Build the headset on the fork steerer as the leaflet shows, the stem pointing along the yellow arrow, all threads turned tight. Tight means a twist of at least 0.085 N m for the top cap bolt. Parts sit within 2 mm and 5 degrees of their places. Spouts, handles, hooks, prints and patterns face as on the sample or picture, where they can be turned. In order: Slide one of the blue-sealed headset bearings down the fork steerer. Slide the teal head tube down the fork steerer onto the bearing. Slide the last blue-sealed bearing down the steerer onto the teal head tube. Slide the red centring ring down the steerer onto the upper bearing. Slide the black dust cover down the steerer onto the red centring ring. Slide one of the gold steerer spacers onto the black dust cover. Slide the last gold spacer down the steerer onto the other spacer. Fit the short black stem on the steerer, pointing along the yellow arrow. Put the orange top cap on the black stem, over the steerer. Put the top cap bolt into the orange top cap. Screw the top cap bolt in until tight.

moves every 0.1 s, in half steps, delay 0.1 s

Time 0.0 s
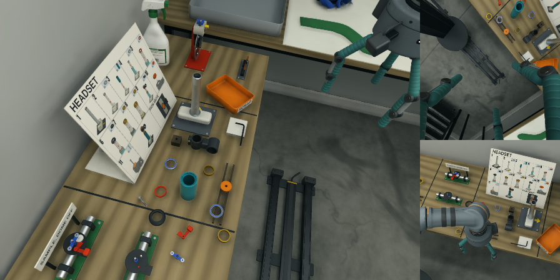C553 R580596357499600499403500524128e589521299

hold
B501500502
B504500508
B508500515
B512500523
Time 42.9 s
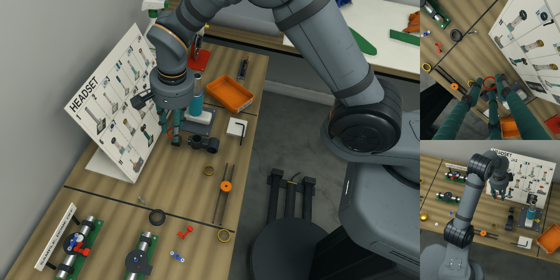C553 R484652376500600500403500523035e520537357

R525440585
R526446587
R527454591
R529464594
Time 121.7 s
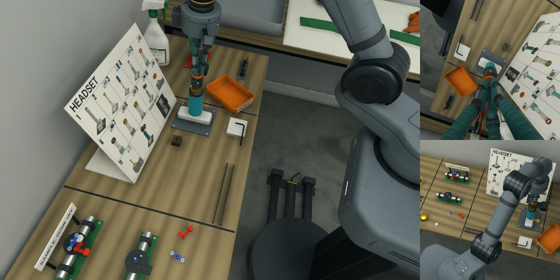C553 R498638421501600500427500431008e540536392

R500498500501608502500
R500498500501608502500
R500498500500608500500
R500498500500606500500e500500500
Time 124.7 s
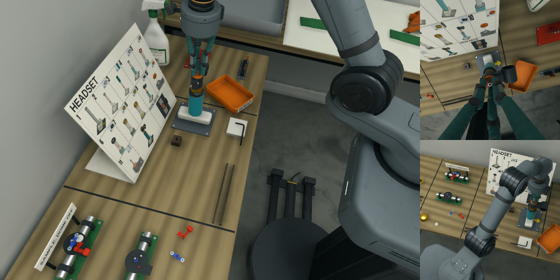C553 R498638421501600499458501591016e538535389

R500500500500392500500
R500500500500392500500
R500500500500394500500
R500500500500394500500
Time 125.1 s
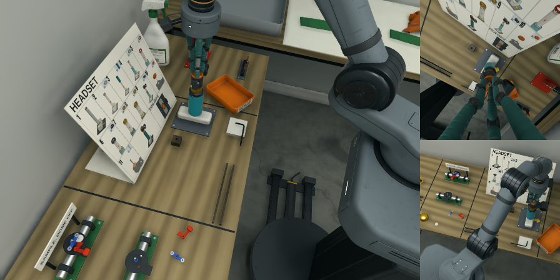C553 R498638421500600500405500531016e539535390

R500500500499392498500
R500500500499392498500
R500500500500392500500e512506511
R500500500498392501500
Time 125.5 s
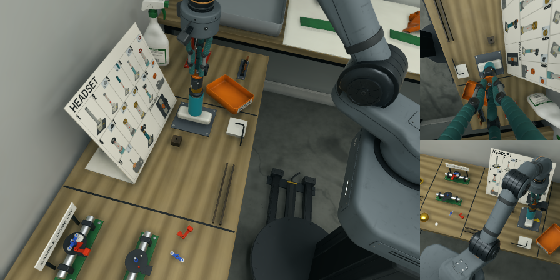C553 R498638420501600500413501451016e541535392

R503500501498394501500
R500500500500392500500
R499500498500392500500
R499500498499392498500
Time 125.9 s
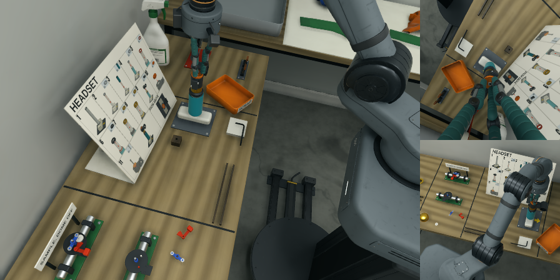C553 R498638421500600500476500403016e542536393

R501500502500392500500
R501500502500394500500
R500500500500392500500
R500500500500392500500
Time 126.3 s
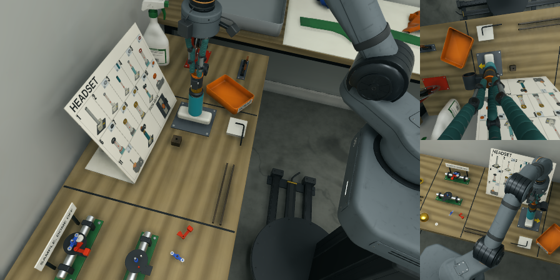C553 R498638421500600499554499416016e543537394

R500500500500392500500
R500500500500394500500
R499500498500392500500
R500500500500392500500
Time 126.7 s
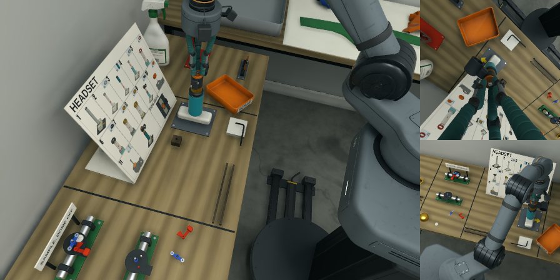C553 R498638421500600499596500473016e544538394

R501500502500400500500
R500500500500438500500
hold
R500500500500498500500
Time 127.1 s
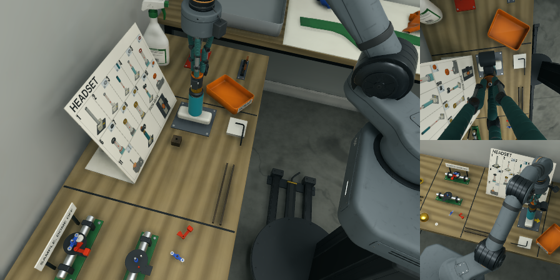C553 R498638421500600499592500540016e544538395

hold
R500500500500500500484
hold
hold
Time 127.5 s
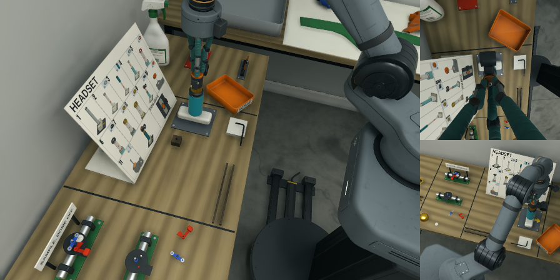C553 R498638421500600499591500540010e544538395

hold
hold
hold
hold
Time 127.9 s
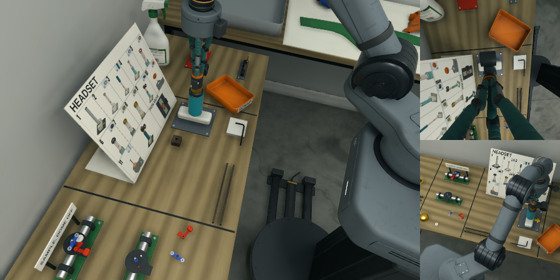C553 R498638421500600499592500540008e544538395

hold
R500500500500508500500
R500500500500546500500
R500500500500586500500
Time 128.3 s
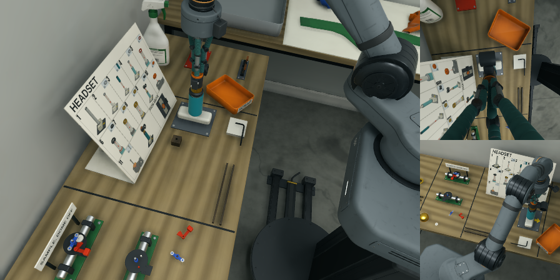C553 R498638421500600499596500526008e544538394

R500500500500604500500
R500500500500606500500
R500500500500608500500
R500500500500606500500
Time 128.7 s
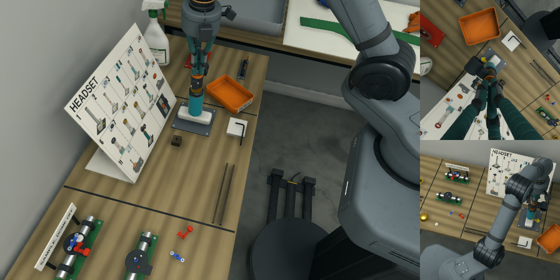C553 R498638421500600499586500448008e543537394

R500500500500606500500
R500500500500608500500e500500500
R500500500500608500500
R500500500500608500500
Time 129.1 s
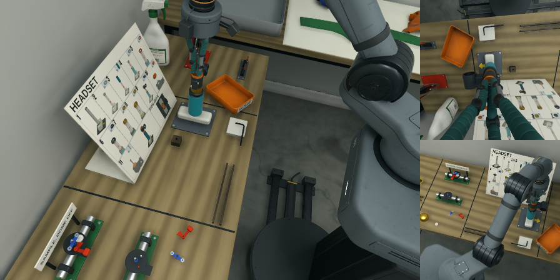C553 R498638421500600499520499402008e543537393

R500500500500606500500
R500500500500608500500
R500500500500608500500
R500500500500608500500
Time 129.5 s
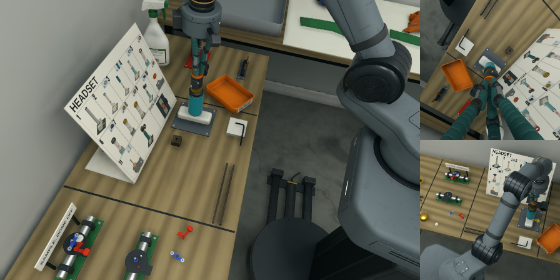C553 R498638421500600500443500418008e541536392

R500500500500608500500
R500500500500606500500
R500500500500608500500
R500500500500608500500
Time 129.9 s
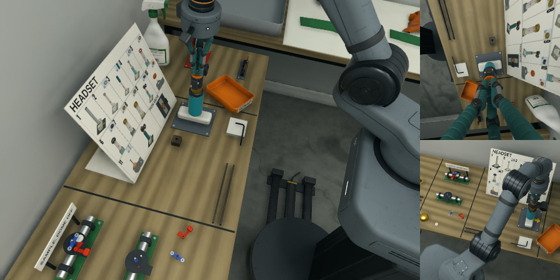C553 R498638421501600499401501486008e540535391

R500500500500608500500
R500500500500608500500
R500500500500608500500
R500500500500608500500
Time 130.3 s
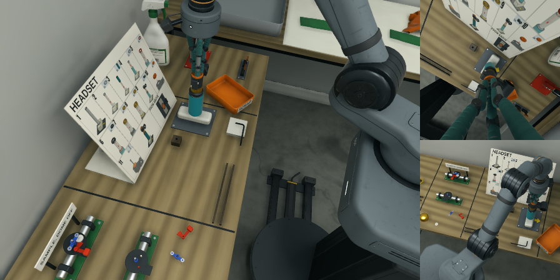C553 R498638421501600499417501555008e539535390

R500500500500606500500
R500500500500606500500e499498498
R500500500500608500500
R500498500500608500500
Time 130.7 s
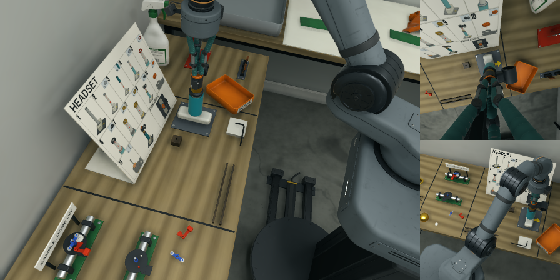C553 R498638421501600499494501600008e538535389

R500498500500608500500
R500498500500600500500
R500498500502562499500
hold
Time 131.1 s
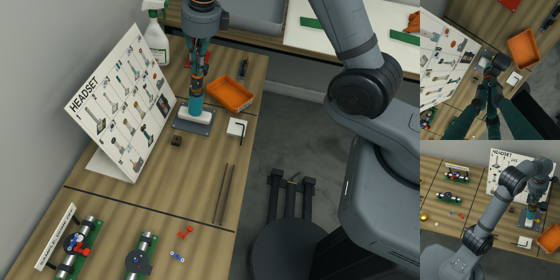C553 R498638421500600499555501583008e537535388

R500498500500502500500
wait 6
R500496500
hold
hold
R500496500500500500510
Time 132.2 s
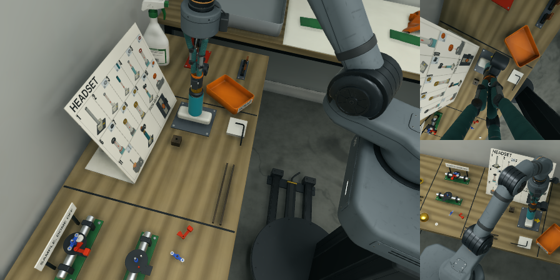C553 R498638421501600499558500581008e537535388

R500496500500500500508
R500498500
hold
R500502500500476500500
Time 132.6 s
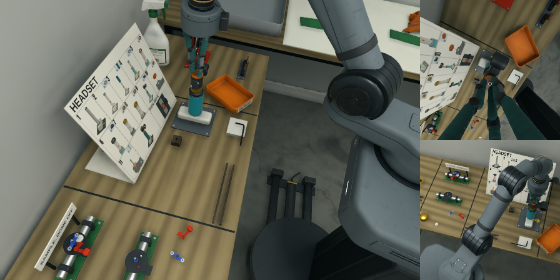C553 R498638421501600499558500581016e537535388

R500500500500432500500
R500500500500404500500
R500500500500394500500
R502500499500392500500
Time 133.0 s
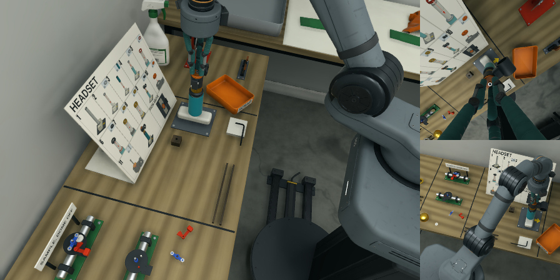C553 R498638421501600499508501600016e537535388

R502500499500392500500
R500500500500392500500
R498500501500392500500
R500500500500392500500
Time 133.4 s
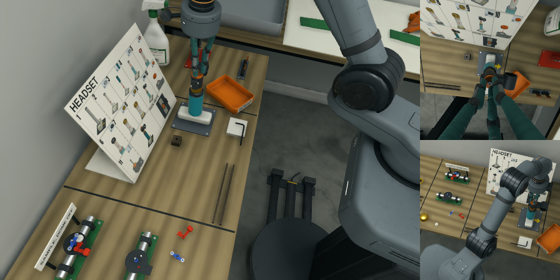C553 R498638421501600500432500574016e538534389

R500500500499392498500
R500500500499392498500
R500500500498392501500
R500500500498392501500e512504511
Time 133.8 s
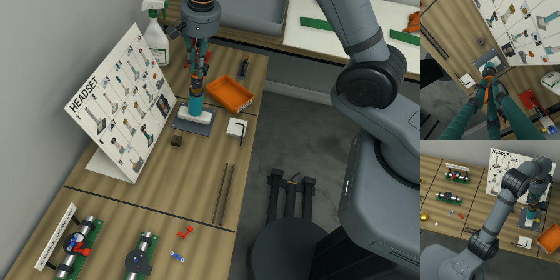C553 R498638421500600500400500490016e540535391

R500500500500394500500
R500500500500394500500
R500500500500392500500
R500500500500392500500
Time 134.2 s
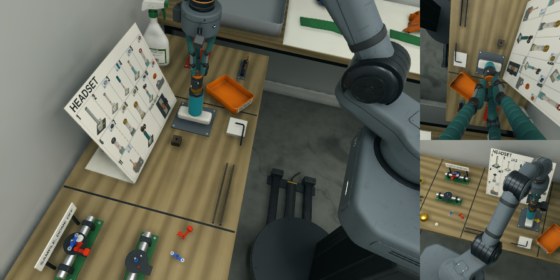C553 R498638421500600500431500427016e541535392

R501500502500392500500
R500500500499392498500
R499500498499394498500
R500500500500392500500
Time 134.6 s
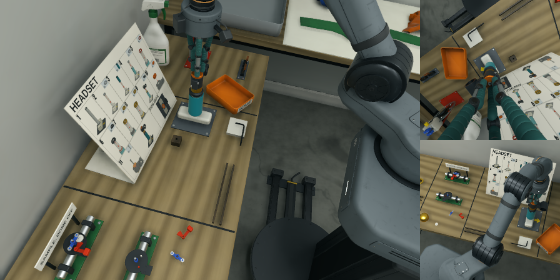C553 R498638420500600499517499401016e542536393

R500500500500392500500
R500500500500394500500
R500500500500392500500
R500500500500392500500
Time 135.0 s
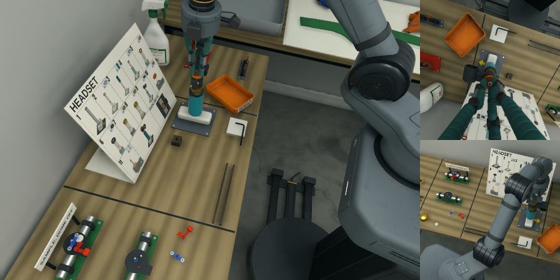C553 R498638421500600499583499445016e543537394

R500500500500392500500
R500500500500394500500
R500500500500392500500
R500500500500418500500
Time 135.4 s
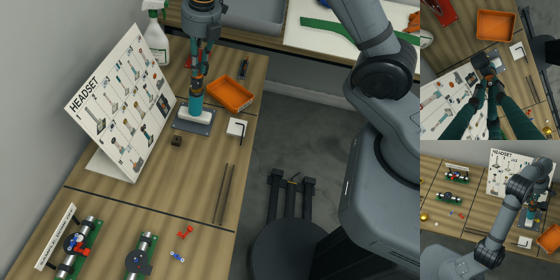C553 R498638421500600499597500523016e544538394

R500500500500460500500
hold
hold
hold
hold
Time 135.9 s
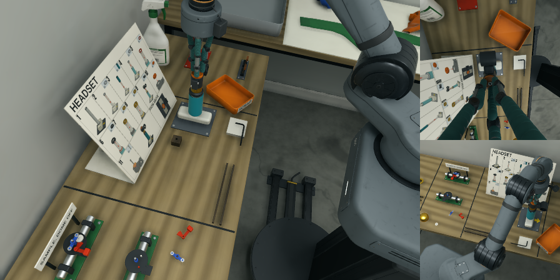C553 R498638421500600499592500540016e544538394

R500502500
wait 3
R500500500500500500484
hold
hold
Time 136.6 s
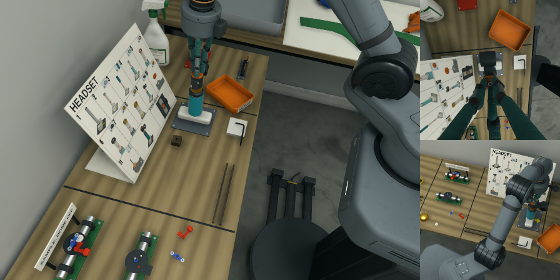C553 R498638421500600499592500540015e544538394

hold
hold
hold
hold
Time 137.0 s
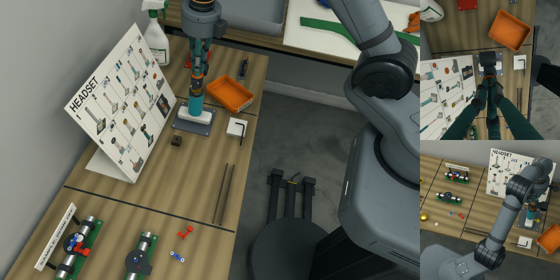C553 R498638421500600499592500540009e544538394

hold
R500500500500524500500
R500500500500568500500
R500500500500598500500
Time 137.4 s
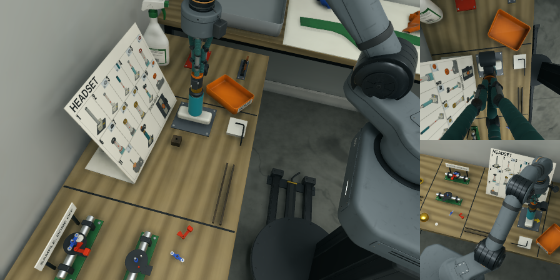C553 R498638421500600499594500533008e544538394

R500500500500606500500e500500500
R500500500500606500500
R500500500500608500500
R500500500500608500500
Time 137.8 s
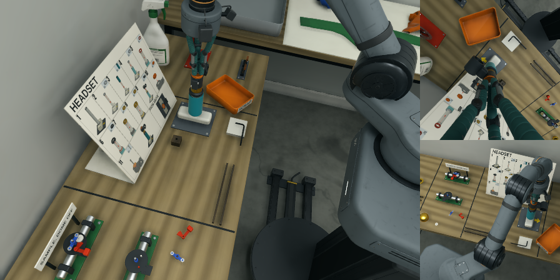C553 R498638421500600499586500448008e543537394

R500500500500606500500
R500500500500608500500
R500500500500608500500
R500500500500606500500
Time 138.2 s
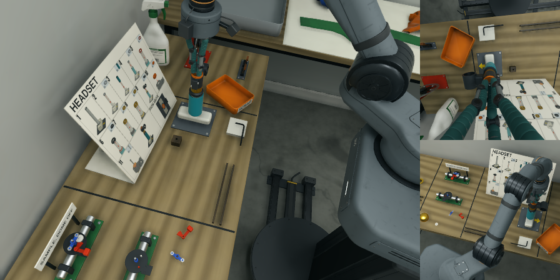C553 R498638421500600500521499402008e542536393

R500500500500608500500
R500500500500608500500
R500500500500608500500
R500500500501608502500
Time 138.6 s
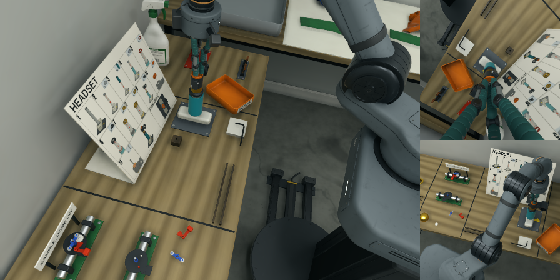C553 R498638421501600499443500418008e541536392

R500498500501606502500
R500498500500608500500e500500500
R500498500500608500500
R500498500500608500500
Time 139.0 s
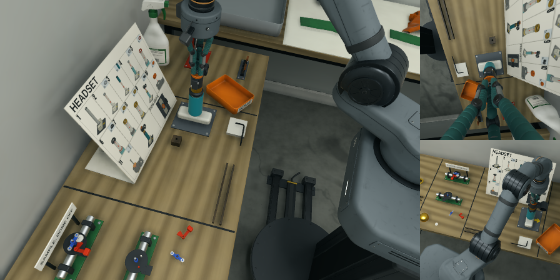C553 R498638421501600499401501486008e540535392

R500498500500608500500
R500498500501608502500
R500498500501608502500
R500498500500608500500
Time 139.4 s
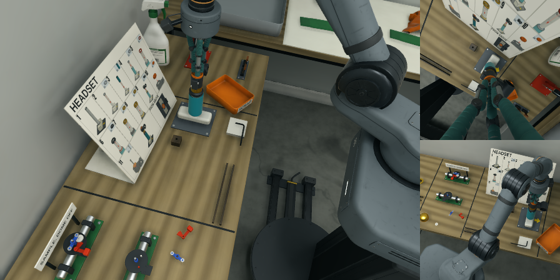C553 R498638421501600499416501555008e539535391

R500498500500606500500
R500498500500608500500
R500498500500608500500
R500498500500608500500
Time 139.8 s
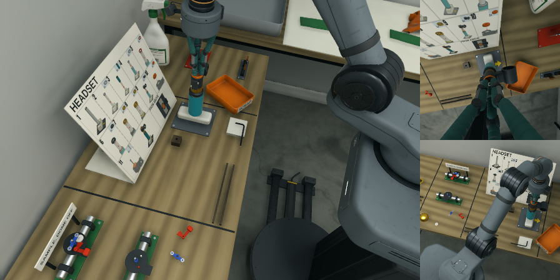C553 R498638421500600499494501600008e538535389

R500498500500606500500
R500498500500582500500
R500498500500540500500
hold
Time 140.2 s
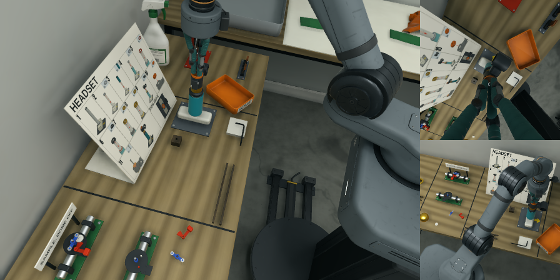C553 R498638421500600499557501582008e537535388

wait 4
R500496500
hold
hold
R500496500500500500510
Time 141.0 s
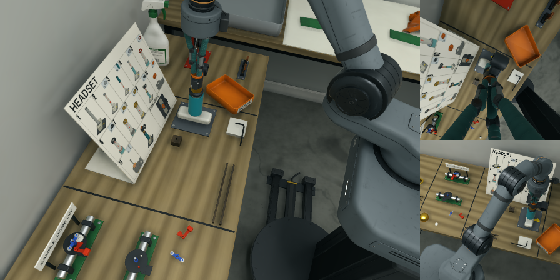C553 R498638421500600499558501581008e537535388

R500496500500500500508
hold
hold
R500502500500476500500
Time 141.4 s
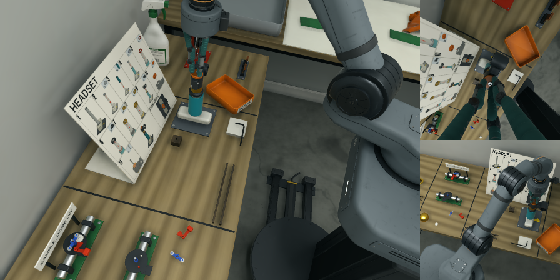C553 R498638421500600499558501581016e537535388

R500502500500432500500
R500500500500402500500
R500500500500392500500
R500500500500392500500
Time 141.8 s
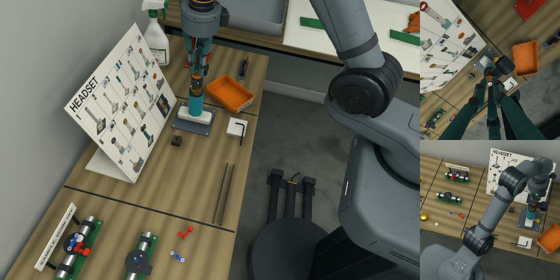C553 R498638421500600499508501600016e537535389

R502500499500392500500
R500500500500394500500
R500500500500392500500
R500500500500392500500e511502512
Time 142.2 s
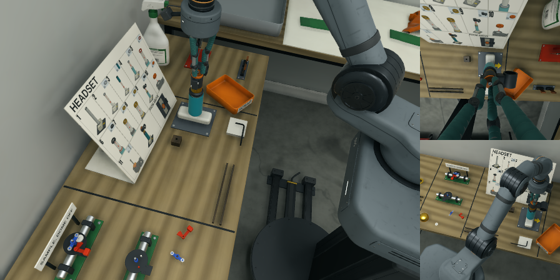C553 R498638421501600499432501574016e538535390

R500500500500394500500
R501500502500394500500
R500500500500392500500
R499500498500392500500
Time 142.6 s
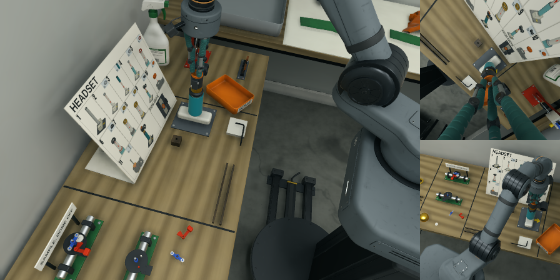C553 R498638421501600500400501501016e540535391

R500500500500394500500
R501500502499392498500
R500500500499392498500
R500500500500394500500
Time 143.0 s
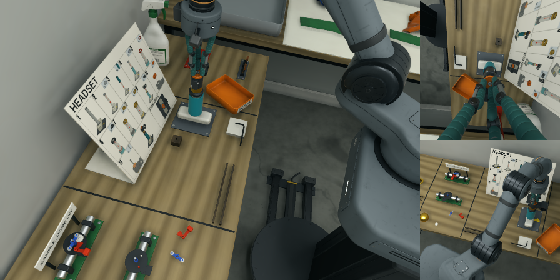C553 R498638421501600500432500427016e541536392

R500500500500394500500
R500500500499394498500
R499500498499392498500
R500500500500390500500
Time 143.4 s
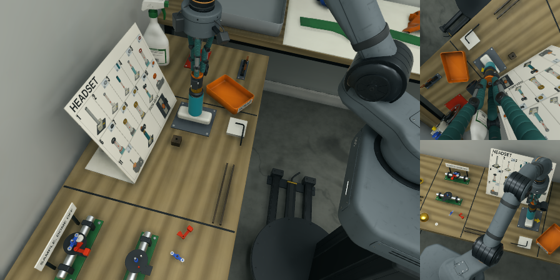C553 R498638421500600500506500400016e542536393

R500500500500392500500
R500500500500392500500
R500500500500394500500
R500500500500394500500
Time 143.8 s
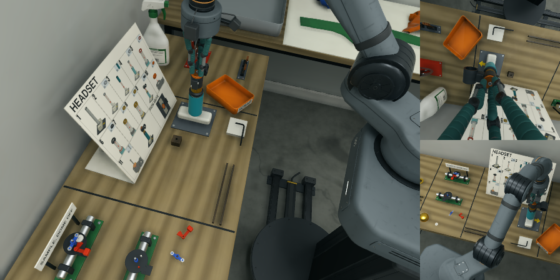C553 R498638420500600500578500437016e543537394

R501500502500392500500
R500500500499392498500
R500500500499394498500
R500500500500416500500
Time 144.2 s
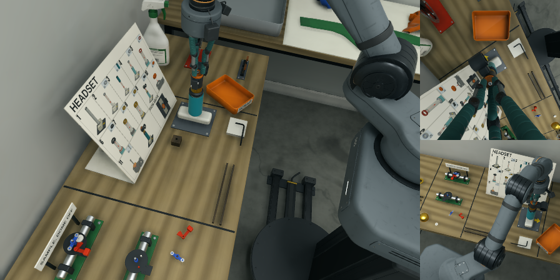C553 R498638421501600499599500513016e543538394

R500500500501458502500
hold
hold
hold
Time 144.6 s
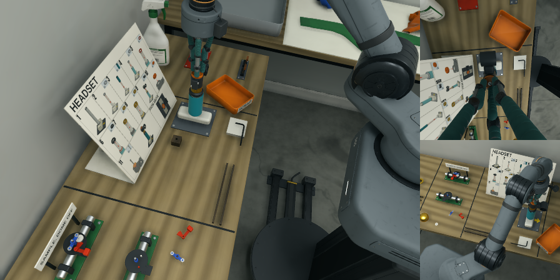C553 R498638421500600499591500541016e544538394

hold
hold
R500502500
hold
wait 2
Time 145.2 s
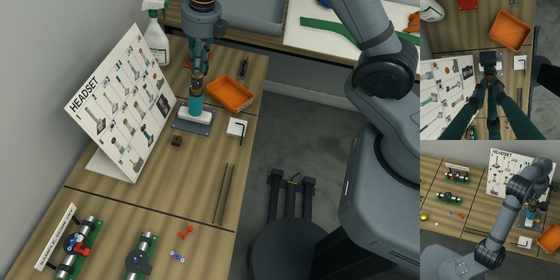C553 R498638421500600499592500540016e544538394

R500500500500500500484
hold
hold
hold
hold
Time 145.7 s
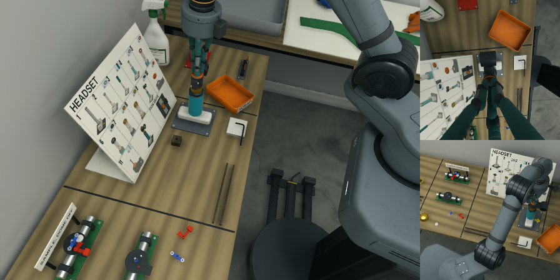C553 R498638421500600499592500540009e544538394

hold
hold
hold
R500498500500524500500
